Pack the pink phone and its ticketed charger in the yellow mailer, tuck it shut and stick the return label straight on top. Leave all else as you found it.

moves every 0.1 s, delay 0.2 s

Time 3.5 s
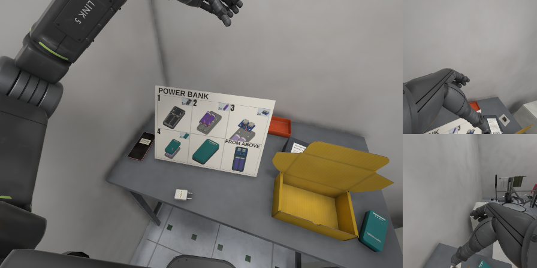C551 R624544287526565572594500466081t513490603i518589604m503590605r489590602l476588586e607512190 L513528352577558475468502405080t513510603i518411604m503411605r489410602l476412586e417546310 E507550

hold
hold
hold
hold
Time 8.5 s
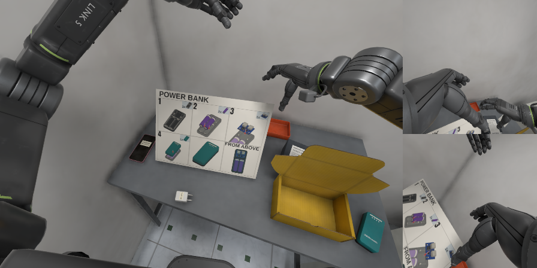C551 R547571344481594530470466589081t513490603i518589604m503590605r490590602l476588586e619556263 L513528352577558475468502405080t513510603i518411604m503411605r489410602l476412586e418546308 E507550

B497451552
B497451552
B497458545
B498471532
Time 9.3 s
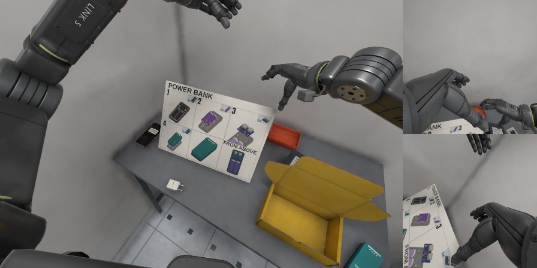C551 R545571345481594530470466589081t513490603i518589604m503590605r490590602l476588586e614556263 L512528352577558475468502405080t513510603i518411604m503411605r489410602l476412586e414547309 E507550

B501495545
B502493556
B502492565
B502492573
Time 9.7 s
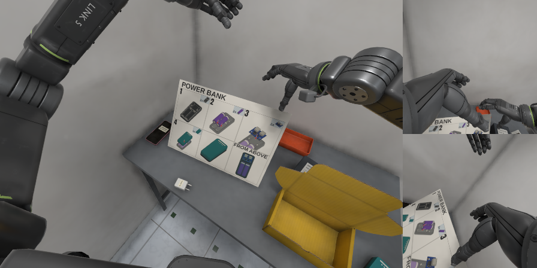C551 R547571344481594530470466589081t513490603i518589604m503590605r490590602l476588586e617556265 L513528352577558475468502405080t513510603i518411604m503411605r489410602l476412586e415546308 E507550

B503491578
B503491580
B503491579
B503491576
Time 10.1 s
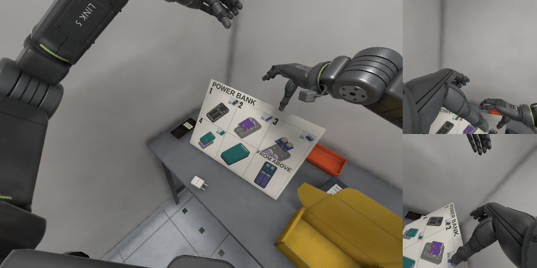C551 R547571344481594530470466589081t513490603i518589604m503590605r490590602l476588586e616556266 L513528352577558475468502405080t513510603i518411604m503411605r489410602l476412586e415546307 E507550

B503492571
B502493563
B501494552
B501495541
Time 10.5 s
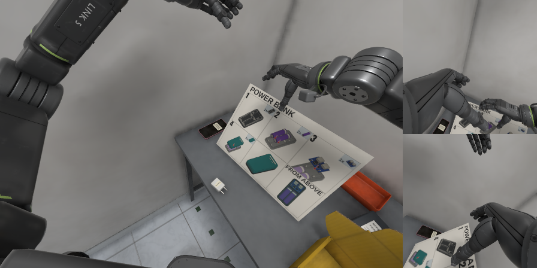C551 R546571344481594530470466589081t513490603i518589604m503590605r490590602l476588586e616556265 L513528352577558475468502405080t513510603i518411604m503411605r489410602l476412586e415546308 E507550

B501497528
B501498514
hold
hold
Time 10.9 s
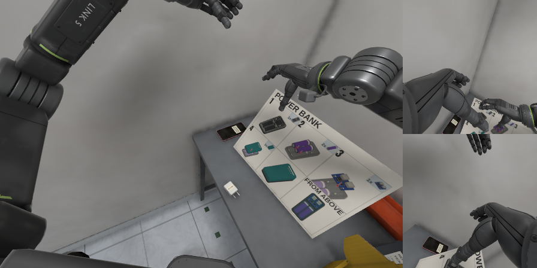C551 R547571344481594530470466589081t513490603i518589604m503590605r490590602l476588586e617556262 L513528352577558475468502405080t513510603i518411604m503411605r489410602l476412586e417546309 E507550

hold
hold
hold
hold
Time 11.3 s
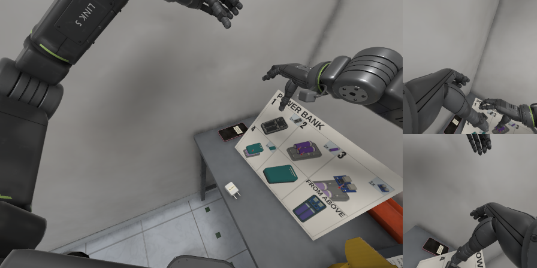C551 R546571344481594530470466589081t513490603i518589604m503590605r490590602l476588586e617556262 L513528352577558475468502405080t513510603i518411604m503411605r489410602l476412586e417546309 E507550

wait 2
Rm500498500
Ri498500500m500483498r500489501l500497502
Ri496500500m500460486r500467495l501480506
Ri496500500m501452466r501448474l505453495
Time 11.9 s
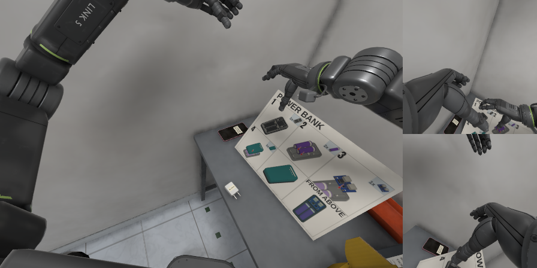C551 R546571344481594530470466589081t513490603i518589604m503588605r490590602l476588586e617556262 L513528352577558475468502405080t513510603i518411604m503411605r489410602l476412586e417546309 E507550

Ri497500500m502466461r502458457l506449471
Rr502478463l504467461
Rr500495481l501491472
Rm500500496r500499495l500500487
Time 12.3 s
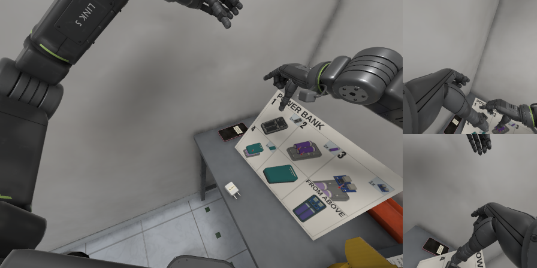C551 R546571344481594530470466589061t513490603i513589604m505537569r491535570l482535572e617556262 L513528352577558475468502405080t513510603i518411604m503411605r489410602l476412586e417546309 E507550

Rr500500498l500501496
R498507501499499499500r501500498l500501497
R496518503498498497500
R493534506497497493500r500500498
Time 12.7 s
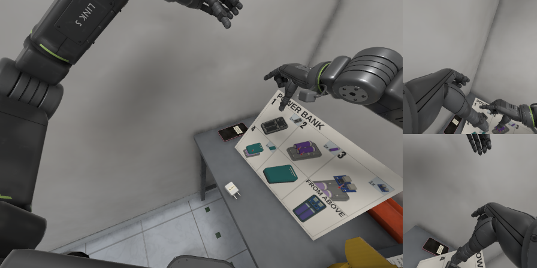C551 R546571344481594530470466589061t513489603i513589604m505537562r491533559l482532551e617556262 L513528352577558475468502405080t513510603i518411604m503411605r489410602l476412586e417546309 E507550

R492547508496495490500r500500498
R496556504495495487500
R503560497494495486500
R505557492494496485500
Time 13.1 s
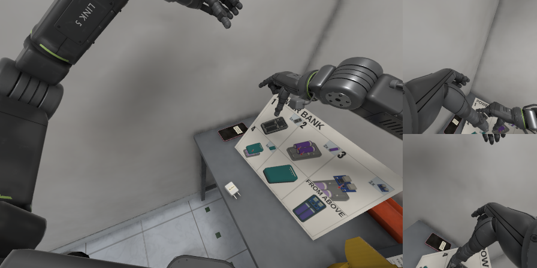C551 R545583347487596525464472589061t513489603i513589604m505537562r492533556l482533550e614560266 L513528352577558475468502405080t513510603i518411604m503411605r489410602l476412586e417546309 E507550

R501552493494497486500e492512508
R489548503495497486500e482514521
R475546516495498485500e469514536
R464545526496499484500
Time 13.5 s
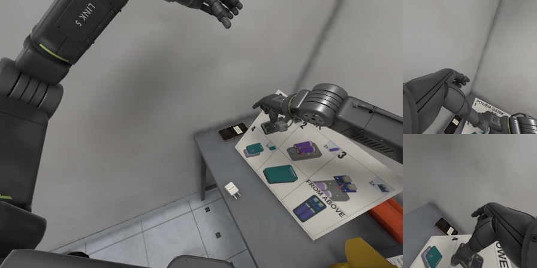C551 R546601345502598519457484589061t513489603i513589604m505537562r492533556l482533550e612565268 L513528351577558475468502405080t513510603i518411604m503411605r489410602l476412586e417546309 E507550

R458543532497500483500
R457542534499501484500
R458541535500502485500
R462542536502502487500
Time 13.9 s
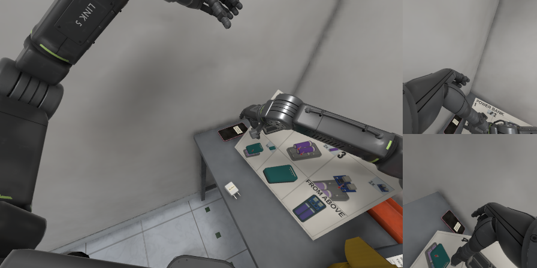C551 R536617353519597513454497589061t513489603i513589604m505537562r492533556l482533550e596570283 L513528352577558475468502405080t513510603i518411604m503411605r489410602l476412586e417546309 E507550

R465543537503503488500
R474544538505503490500
R485545538506503493500
R504544534506502496500
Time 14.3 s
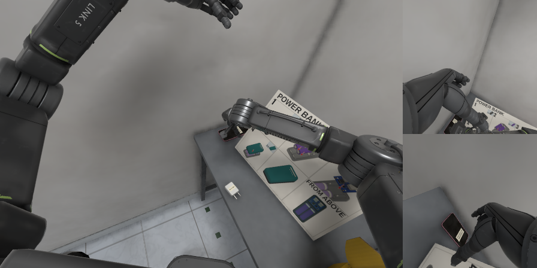C551 R525631366534593513456503590061t513489603i513589604m505537562r492533556l482533550e576577292 L513528351577558475468502405080t513510603i518411604m503411605r489410602l476412586e417546309 E507550

R524540529e476513501
R535535522503501500500
R537528518
R527519511
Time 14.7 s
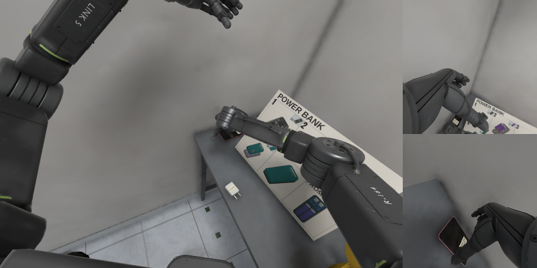C551 R526645377539591516458502591061t513489603i513589604m505537562r492533556l482533550e566582293 L513528351577558475468502405080t513510603i518411604m503411605r489410602l476412586e417546309 E507550

R516510506
hold
hold
hold
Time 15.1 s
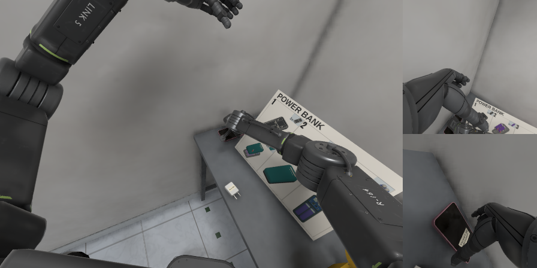C551 R534652381538591517459500591061t513489603i513589604m505537562r492533556l482533550e564583293 L513528351577558475468502405080t513510603i518411604m503411605r489410602l476412586e417546309 E507550

hold
hold
hold
R501498498
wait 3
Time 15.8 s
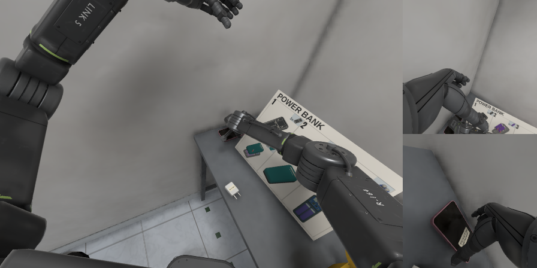C551 R535652381538591517459500591061t513489603i513589604m505537562r492533556l482533550e565583293 L513528351577558475468502405080t513510603i518411604m503411605r489410602l476412586e417546309 E507550

hold
R501501499
R502502500
R503504501
R504504502
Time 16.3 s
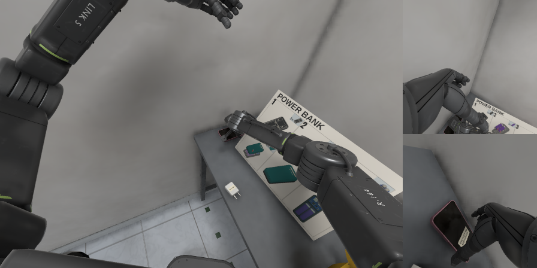C551 R535652381538591517459500591061t513489603i513589604m505537562r492533556l482533550e564583293 L513528351577558475468502405080t513510603i518411604m503411605r489410602l476412586e417546309 E507550

R504505502
R504505502
R503505501
R503505501
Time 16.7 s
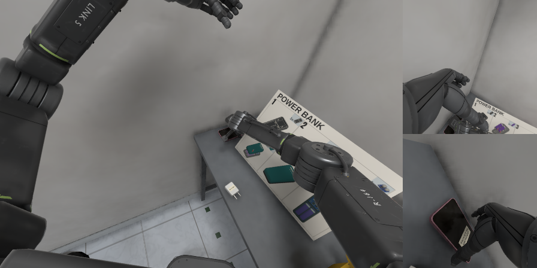C551 R536654383538591517459500591061t513489603i513589604m505537562r492533556l482533550e562584293 L513528351577558475468502405080t513510603i518411604m503411605r489410602l476412586e417546309 E507550

R503505501
R503506500
R501506499
R501506499
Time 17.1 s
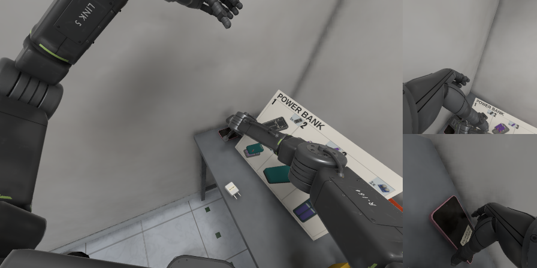C551 R537656384538591517459500591061t513489603i513589604m505537562r492533556l482533550e560585293 L513528351577558475468502405080t513510603i518411604m503411605r489410602l476412586e417546309 E507550

R501506499
R500506498
R500506498
R500506498
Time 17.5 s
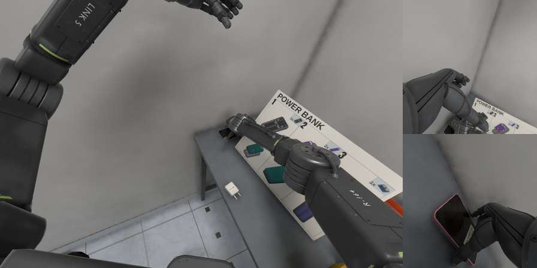C551 R537658384538591517459500591061t513489603i513589604m505537562r492533556l482533550e557586293 L513528351577558475468502405080t513510603i518411604m503411605r489410602l476412586e417546309 E507550

R501498498
R501498497
hold
R501499498t502501500i501500500
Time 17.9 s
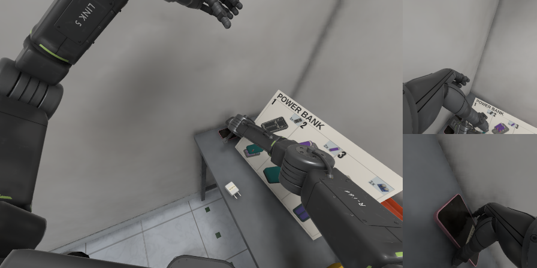C551 R537659384538591517459500591061t512489603i512589604m505537562r492533556l482533550e556586293 L513528352577558475468502405080t513510603i518411604m503411605r489410602l476412586e417546309 E507550

hold
hold
hold
hold
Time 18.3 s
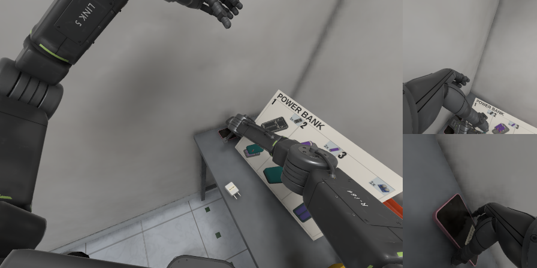C551 R537659384538591517459500591061t513489603i513589604m505537562r492533556l482533550e556586293 L513528351577558475468502405080t513510603i518411604m503411605r489410602l476412586e417546309 E507550

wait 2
Rt500506502i500494502
Rt500511502i500489502
Ri500490502
hold
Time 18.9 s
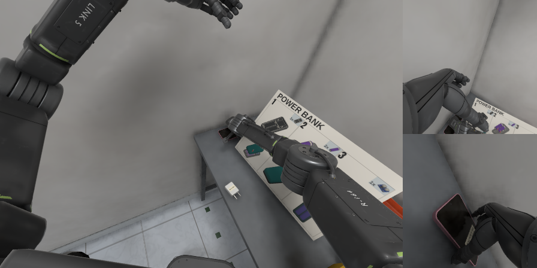C551 R537658384538591517459500591056t512493604i512586605m505537562r492533556l482533550e556586293 L513528351577558475468502405080t513510603i518411604m503411605r489410602l476412586e417546309 E507550

Rt501505500i501494500
Rt501500500
Ri500494500
Ri500492500
hold
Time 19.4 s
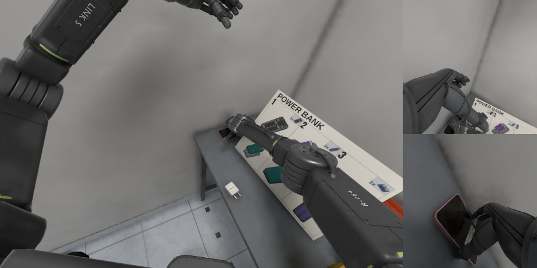C551 R537658384538591518459500591048t511497604i512579605m505537562r492533556l482533550e557586293 L513528352577558475468502405080t513510603i518411604m503411605r489410602l476412586e417546309 E507550

Rt501502501i501496501
Rt502510501i502491501m500500499r500501499l501500499
Rt502517501i502485501m500500497r500500497l501500498
Rt502520501i502480500
Rm500500497l500500498
Rm500500497r500500497l500500498
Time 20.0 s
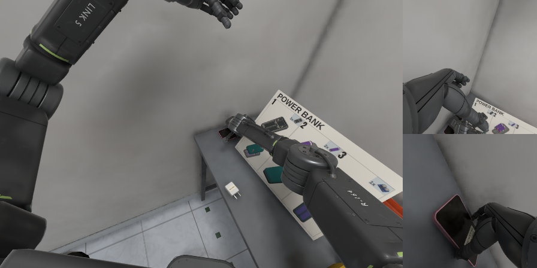C551 R537658384538591518459500591045t511499605i512577605m505537560r492534554l482533549e557586293 L513528351577558475468502405080t513510603i518411604m503411605r489410602l476412586e417546309 E507550

hold
Rm500500497l500500498
Rr500500498
hold
R501500497m501500498r500500498l500501498
R501498497
R500494497
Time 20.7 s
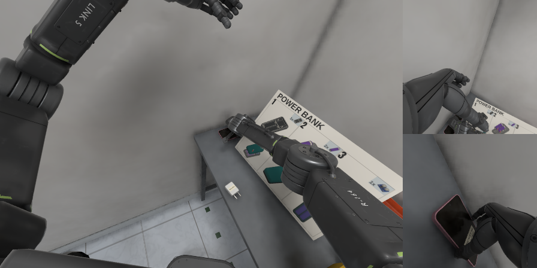C551 R537658384538591518459500591045t511499605i511576605m505537555r492533550l482533545e557586293 L513528352577558475468502405080t513510603i518411604m503411605r489410602l476412586e417546309 E507550

R498488496m500501498r500501499l500501499
R493482494
R484479490
R475479485
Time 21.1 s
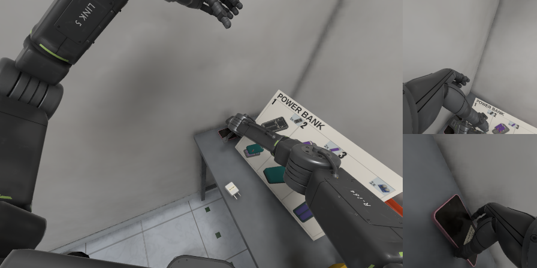C551 R537656383538591517459500591045t513499605i512576605m506538553r492534548l482535544e560585292 L513528351577558475468502405080t513510603i518411604m503411605r489410602l476412586e417546309 E507550

R466481481t499518500r499501499
R462482478
R461482475500499500500
R463480471e503496501
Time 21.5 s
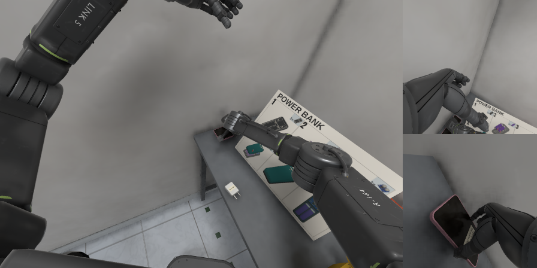C551 R528650379538591518459500591045t512499605i512576605m506538552r492535548l482535543e563584293 L513528351577558475468502405080t513510603i518411604m503411605r489410602l476412586e417546309 E507550

R466478466500498500500e506495501
R469476461500497500500e509495501
R472474456499496500500e512496499
R474474454499496500500e512496499
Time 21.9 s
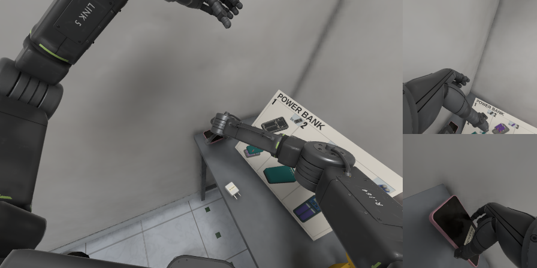C551 R516644370538591519457499590045t512499604i512576605m506538552r491535547l482535543e565583293 L513528351577558475468502405080t513510603i518411604m503411605r489410602l476412586e417546309 E507550

R476474454499496500500
R479477459500496500500
R484482468
R490488478499498500500
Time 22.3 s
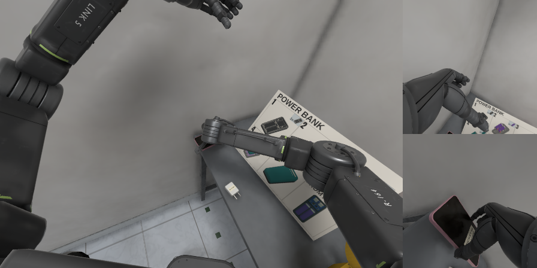C551 R507636356537591520453499588045t512499604i512576605m506538552r491535547l482535543e569582292 L513528351577558475468502405080t513510603i518411604m503411605r489410602l476412586e417546309 E507550

R495493488
hold
hold
hold
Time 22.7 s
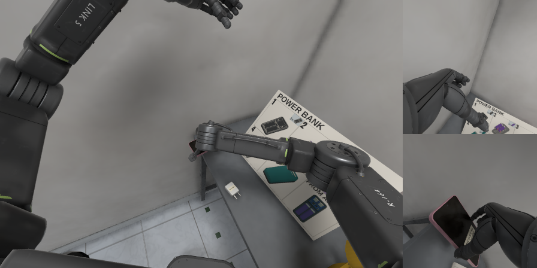C551 R504632349537591521451500587045t512499604i512576605m506538552r491535547l482535543e570582292 L513528351577558475468502405080t513510603i518411604m503411605r489410602l476412586e417546309 E507550

B499500499
Rt501518500r500501499 B497501494
B494502485
B490503475
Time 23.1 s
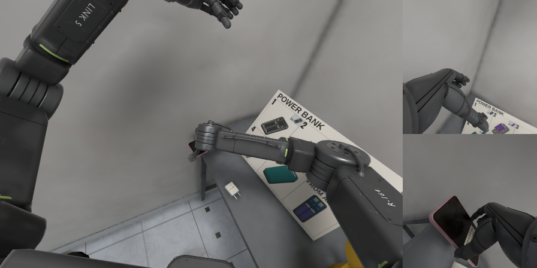C551 R504632349537591520451500587045t512499604i512576605m506538552r491535547l482535543e570582292 L513528351577558475468502405080t513510603i518411604m503411605r489410602l476412586e417546309 E507550

B487504466
B483505457
B480507449
B477508441
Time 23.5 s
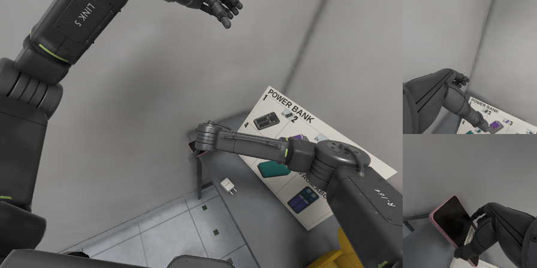C551 R504632349537591520451500587045t512499604i512576605m506538552r491536547l482535543e571582290 L513528351577558475468502405080t513510603i518411604m503411605r489410602l476412586e418546309 E507550

B474509435
B472509429
B470511424
B469511420
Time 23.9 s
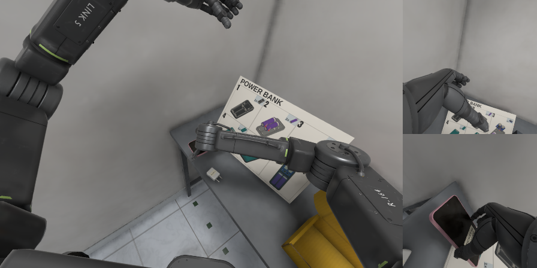C551 R504632349537591520451500587045t512499604i512576605m506538552r491536547l482535543e571582288 L513528351577558475468502405080t513510603i518411604m503411605r489410602l476412586e419546309 E507550

B467512417
B466512415
B466513413
B467512414
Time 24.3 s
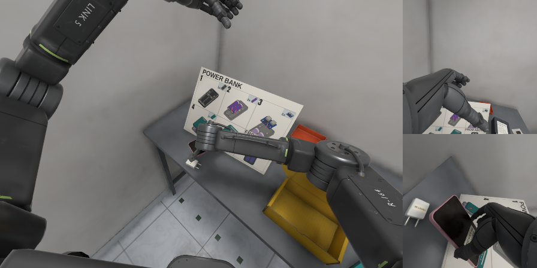C551 R504632349537591520451500587045t512499604i512576605m506538552r491536547l482535543e571582288 L513528351577558475468502405080t513510603i518411604m503411605r489410602l476412586e419546309 E507550

B467512415
B467512418
B469511421
B471510425
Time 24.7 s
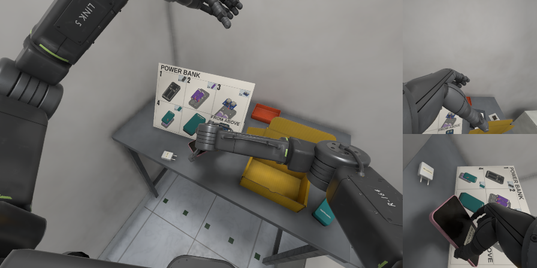C551 R504632349537591520451500587045t512499604i512576605m506538552r491536547l482535543e571582288 L513528351577558475468502405080t513510603i518411604m503411605r489410602l476412586e419546310 E507550

B473510430
B475509436
B477508444
B480506451
